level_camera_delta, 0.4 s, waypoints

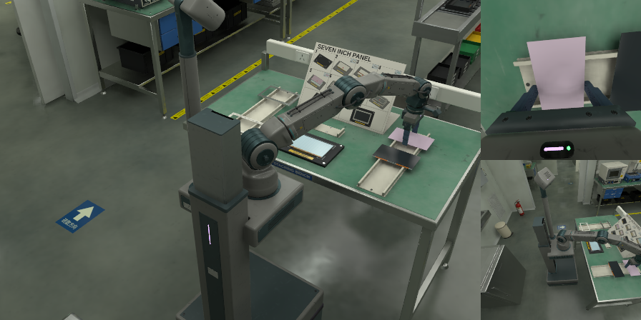R 655 1189 1734, 0 100 -2, -59 -1 -80, 93. Base. Camera 1218, -2 60 80, 100 3 0

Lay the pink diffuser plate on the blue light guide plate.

R497490495500500500497
